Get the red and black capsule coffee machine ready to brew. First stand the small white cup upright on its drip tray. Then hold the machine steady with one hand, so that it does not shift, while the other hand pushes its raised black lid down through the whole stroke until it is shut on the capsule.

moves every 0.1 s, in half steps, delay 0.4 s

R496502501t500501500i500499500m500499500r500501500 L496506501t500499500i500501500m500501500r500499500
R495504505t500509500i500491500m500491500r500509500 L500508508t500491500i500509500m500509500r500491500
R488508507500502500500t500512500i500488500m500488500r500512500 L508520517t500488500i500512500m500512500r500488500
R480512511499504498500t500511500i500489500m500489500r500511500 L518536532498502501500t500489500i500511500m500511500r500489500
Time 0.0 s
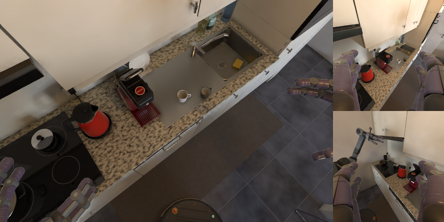C567 R589604291402517492491499600151t522413676i522587676m478587676r478413676e671676234 L441604255522533592598495479151t522588676i522412676m478412676r478588676e432676141

R475516514499506498500t500507499i500490499m500490499r500510499 L527552545495502503500t500492500i500511500m500511500r500489500
R466520518499508498500t500505500i500489500m500489500r500511500 L535566555495504503500t500495500i500511500m500511500r500489500
R459526520499512496500t500505500i500496500m500496500r500504500 L539574561495504503500t500495500i500511500m500511500r500489500
R454528523497514495500t500506500i500496500m500496500r500504500 L543576564493504502500t500494500i500511500m500511500r500489500e493490504
R450532524497514495500t500499500i500495500m500495500r500505500 L543576564t500493500i500504500m500504500r500496500e490486512
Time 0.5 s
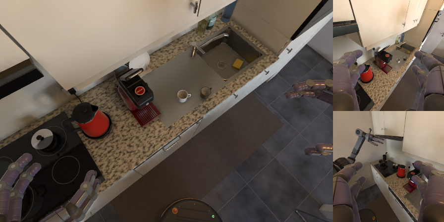C567 R587606292402518494494500600129t522426676i522574676m478574676r478426676e671677234 L445610259522535591597496478130t522575676i522425676m478425676r478575676e433677140

R447532525499514496500t500507501i500481500m500481500r500519500 L543576564496504501500t500492500i500504500m500504500r500496500
R447532527499514498500t500503500i500499500m500499500r500501500 L543578564493504502500t500492500i500504500m500504500r500496500
R447532527497514497500t500509500i500492500m500492500r500508500 L543576564493504502500t500501500i500505500m500505500r500495500
R447534525497514495500t500500499i500509500m500509500r500491500 L545576564495504503500t500493500i500518499m500518499r500482499e471464529
R447532525499514496500 L543578564495502503500t500497500i500501500m500501500r500499500e468464539
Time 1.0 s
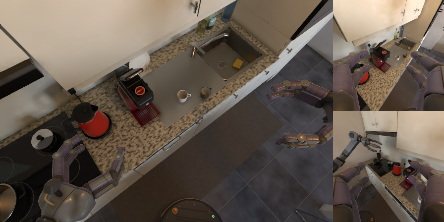C567 R574614298403522506506501600109t522432676i522561676m478561676r478439676e670679234 L458632278525540588597497475105t522563676i522439676m478439676r478561676e433677140

R446532524499516496500 L543578564495502503500t500499500i500498500m500498500r500502500e466458549
R446532524499516496500 L543578564495504503500t500500499i500492500m500492500r500508500e464454556
R447532525499514496500 L543576564495504503500t500499500e462452568
R447532527497514495500 L543578564493504502500e462452579
R447534527497514497500 L543578564493504502500e466454592
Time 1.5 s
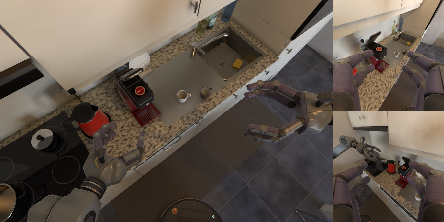C567 R560622305405527518519502598109t522436676i522564676m478564676r478436676e667680236 L471653295526546585596498472091t522557676i522447676m478447676r478553676e427670146

R447534527499516498500 L545578564495502503500
R447532525499516496500 L542578566495502503500
R448532523499514496500 L545578564493504502500
R447532525497514495500 L545578564493504502500
R445534526497514495500 L543580564493504502500
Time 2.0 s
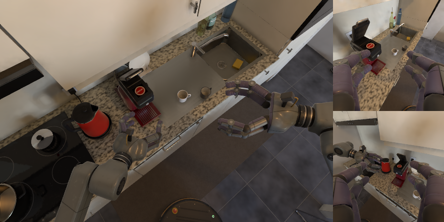C567 R546631312410531530532503595110t522436676i522565676m478565676r478435676e662680239 L484674313527551582595499469094t522556676i522444676m478444676r478556676e419659163

R445534526499514498500 L543580564495504503500
R446532524499516498500 L545578564495504503500
R447532525499516496500 L545578564493504502500
R447532525499514496500 L543578564493504502500
R447534525499514496500 L539580563495502503500e541480621
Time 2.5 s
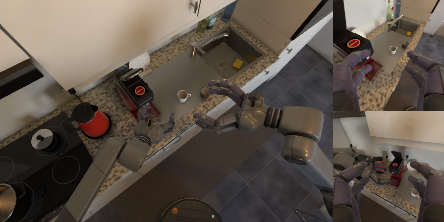C567 R532640318416536540544502590110t522436676i522565676m478565676r478435676e653680243 L497696330528556578594499466094t522556676i522444676m478444676r478556676e417650190

R447534525499514496500 L537582562495502503500e549484617
R447534525497514495500 L533582559495504503500e553490610
R448532523497514497500 L530584558495502503500e558498605
R450528522499514498500 L528584557496502501500e561504596
R459526520499512498500 L525582553496502501500e561512585
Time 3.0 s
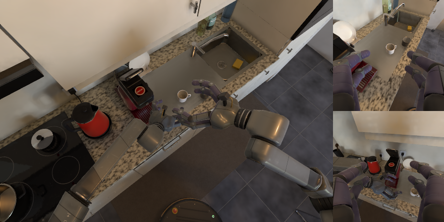C567 R518648325424540551556501583110t522436676i522565676m478565676r478435676e642680247 L509717347529561574593500464094t522556676i522444676m478444676r478556676e424647218

R467520516501508498500 L520580549e560516575
R474516511501506498500 L515566542498502501500
R481512509501506498500 L510548530
R486510506 L503528518
L495514509
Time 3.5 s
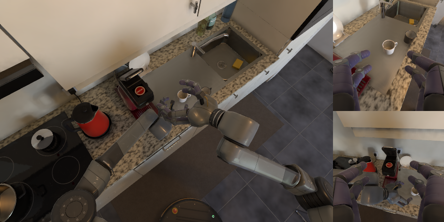C567 R508655330431543558564501577110t522436676i522565676m478565676r478435676e631680249 L516737360529564571593500462094t522556676i522444676m478444676r478556676e435648235

hold
hold
hold
hold
hold
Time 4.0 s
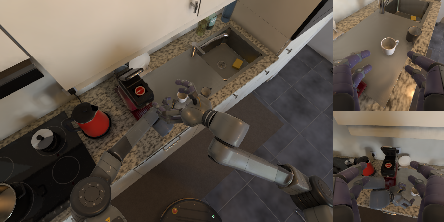C567 R505657331433544560567499575110t522436676i522565676m478565676r478435676e627680250 L519746365529564571592500462094t522556676i522444676m478444676r478556676e442652244

R494504507 L494506507
R492506506
hold
hold
hold
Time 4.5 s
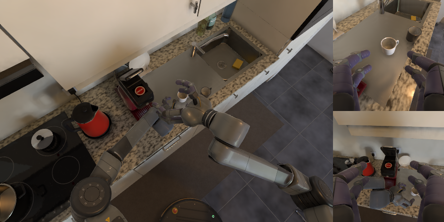C567 R505657331433544560567499575110t522436676i522565676m478565676r478435676e627680250 L519746365529564571592500462094t522556676i522444676m478444676r478556676e442652244

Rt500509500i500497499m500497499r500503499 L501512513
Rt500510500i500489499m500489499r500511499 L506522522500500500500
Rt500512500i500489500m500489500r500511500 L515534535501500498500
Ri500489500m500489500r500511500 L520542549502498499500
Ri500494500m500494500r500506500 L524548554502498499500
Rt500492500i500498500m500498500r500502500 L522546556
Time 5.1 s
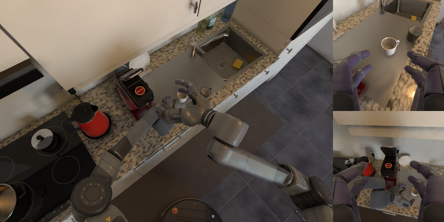C567 R505657331433544560567499575103t522440676i522563676m478563676r478437676e627680250 L519747367529564571592501462094t522556676i522444676m478444676r478556676e444653246

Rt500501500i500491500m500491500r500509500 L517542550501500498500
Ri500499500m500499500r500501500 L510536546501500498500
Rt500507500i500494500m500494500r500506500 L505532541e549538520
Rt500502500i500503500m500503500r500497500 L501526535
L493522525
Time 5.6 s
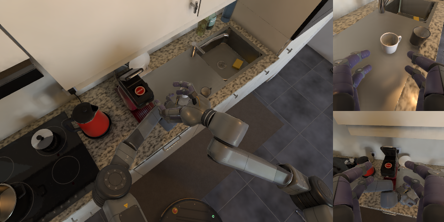C567 R505657332433544560567499575086t522445676i522551676m478551676r478449676e627680250 L525758379528562573593501464094t522556676i522444676m478444676r478556676e459660256

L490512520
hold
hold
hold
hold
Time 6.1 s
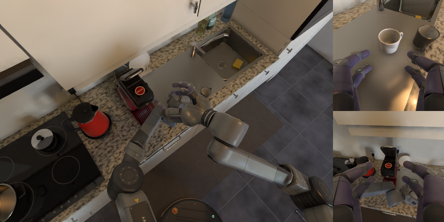C567 R504657332433544560567499575078t522451676i522548676m478548676r478452676e627680250 L528763384528562573593501464094t522556676i522444676m478444676r478556676e462669256

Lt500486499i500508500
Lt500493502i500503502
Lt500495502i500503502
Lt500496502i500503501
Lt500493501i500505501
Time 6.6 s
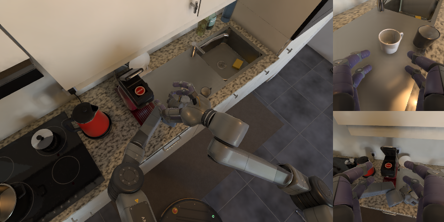C567 R505657332433544560567499575080t522450676i522549676m478549676r478451676e627680250 L528763384528561574593501464094t522556676i522444676m478444676r478556676e462669256

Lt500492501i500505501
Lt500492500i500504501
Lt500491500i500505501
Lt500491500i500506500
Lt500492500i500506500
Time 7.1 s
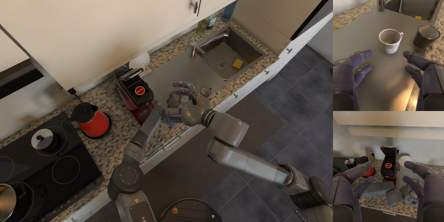C567 R505657332433544560567499575080t522450676i522549676m478549676r478451676e627680250 L528763384528561574593501464073t522543679i522450678m478444676r478556676e462669256

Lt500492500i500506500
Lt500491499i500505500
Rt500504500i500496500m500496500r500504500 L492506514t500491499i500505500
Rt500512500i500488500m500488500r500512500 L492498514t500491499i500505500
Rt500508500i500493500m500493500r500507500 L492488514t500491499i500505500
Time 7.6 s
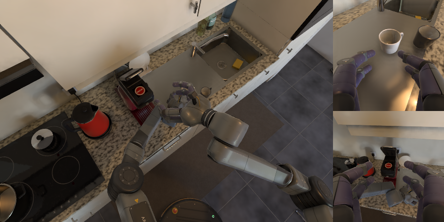C567 R505657332433544560567499575080t522450676i522549676m478549676r478451676e627680250 L528763385528561574593501464052t522530679i522458679m478444676r478556676e462669256

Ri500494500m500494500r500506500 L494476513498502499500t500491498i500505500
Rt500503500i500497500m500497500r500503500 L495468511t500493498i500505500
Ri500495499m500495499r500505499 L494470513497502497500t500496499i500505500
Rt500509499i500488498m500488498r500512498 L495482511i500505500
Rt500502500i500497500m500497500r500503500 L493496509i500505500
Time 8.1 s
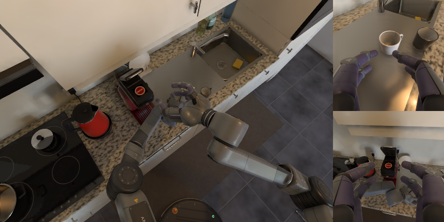C567 R505657332433544560567499575063t522459676i522541676m478541676r478459676e627680250 L528760385528561574593501464031t522515677i522465679m478444676r478556676e461666256

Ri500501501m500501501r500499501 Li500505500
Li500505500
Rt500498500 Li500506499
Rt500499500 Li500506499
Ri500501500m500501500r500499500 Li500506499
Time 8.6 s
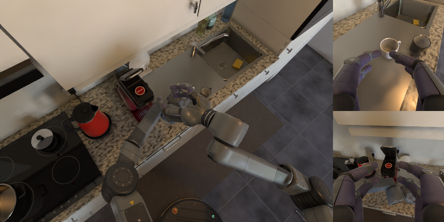C567 R505657331433544560567499575047t522466675i522533675m478533675r478467675e627680250 L528753385529562573593499464019t522510676i522472679m478444676r478556676e459663256

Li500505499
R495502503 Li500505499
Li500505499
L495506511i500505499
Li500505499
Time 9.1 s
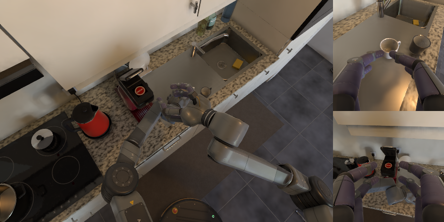C567 R505657331433544560567499575054t522463676i522537676m478537676r478463676e627680250 L528753385529562573593499464010t522510676i522481678m478444676r478556676e459663256

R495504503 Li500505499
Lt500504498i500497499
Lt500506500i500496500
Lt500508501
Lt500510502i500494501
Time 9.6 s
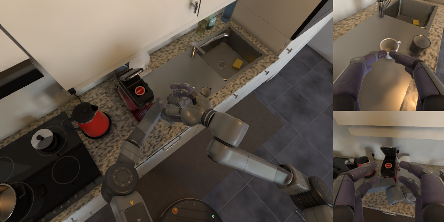C567 R505657331433544560567499575055t522463676i522537676m478537676r478463676e627680250 L528753385529562573593499464003t522510676i522488676m478444676r478556676e459663256

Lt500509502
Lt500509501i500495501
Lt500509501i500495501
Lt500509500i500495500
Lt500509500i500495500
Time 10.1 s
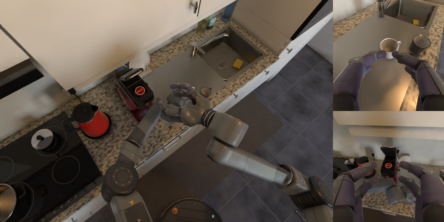C567 R504657331433544560567499575055t522463676i522537676m478537676r478463676e627680250 L528753385529562573593499464018t522520677i522483676m478444676r478556676e459663256

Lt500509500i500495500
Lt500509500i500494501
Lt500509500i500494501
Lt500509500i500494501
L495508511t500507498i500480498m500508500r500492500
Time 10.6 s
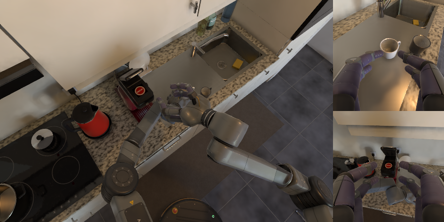C567 R504657331433544560567499575055t522463676i522537676m478537676r478463676e627680250 L528753385529562573593499464039t522535677i522476677m478444676r478556676e459663256

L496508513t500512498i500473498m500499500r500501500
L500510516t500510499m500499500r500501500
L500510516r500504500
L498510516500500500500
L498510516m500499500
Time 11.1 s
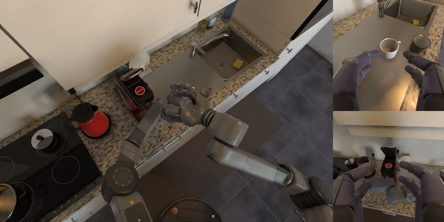C567 R504657331433544560567499575055t522463676i522537676m478537676r478463676e627680250 L528753385529562573593499464068t522548676i522461677m478447676r478553676e459664256

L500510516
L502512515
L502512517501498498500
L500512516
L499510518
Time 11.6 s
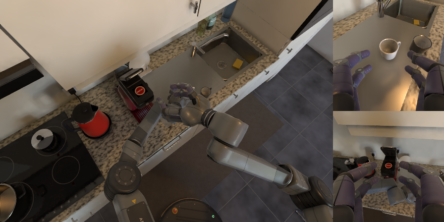C567 R504657331433544560567499575055t522463676i522537676m478537676r478463676e627680250 L529754386528562573593500464094t522557676i522443676m478444676r478556676e461665257

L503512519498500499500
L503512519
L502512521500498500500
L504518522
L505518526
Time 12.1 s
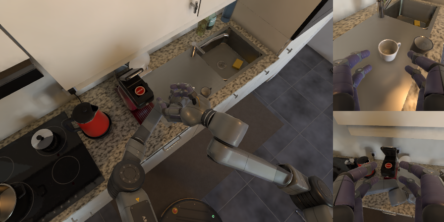C567 R504657331433544560567499575055t522463676i522537676m478537676r478463676e627680250 L531756388528561574594500465094t522557676i522443676m478444676r478556676e464665258

L502524530
L504528532
L502528532
L504526530
L503524526
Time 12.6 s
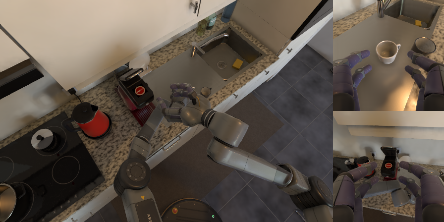C567 R505657331433544560567499575055t522463676i522537676m478537676r478463676e627680250 L533758391526561574594500467094t522557676i522443676m478444676r478556676e470670260

L502520521
L499516518
hold
hold
L495508509498502499500
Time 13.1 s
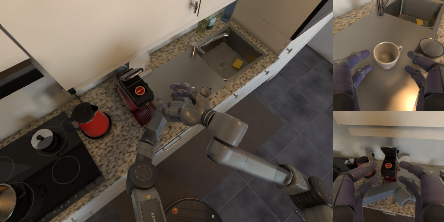C567 R504657332433544560567499575055t522463676i522537676m478537676r478463676e627680250 L535763397527562574594500466094t522557676i522443676m478444676r478556676e477680259

L496510507
hold
hold
Lt500487500i500508500
Lt500494502i500504501
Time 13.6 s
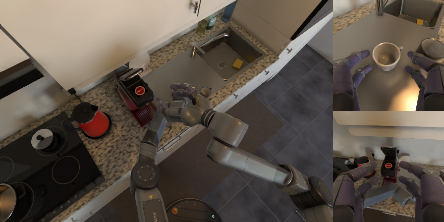C567 R504657331433544560567499575055t522463676i522537676m478537676r478463676e627680250 L535763398527562574594500466094t522557676i522443676m478444676r478556676e478681259

Lt500495502i500503502
Lt500495502i500503502
Lt500492501
Lt500491501i500505501
Lt500491500i500505501
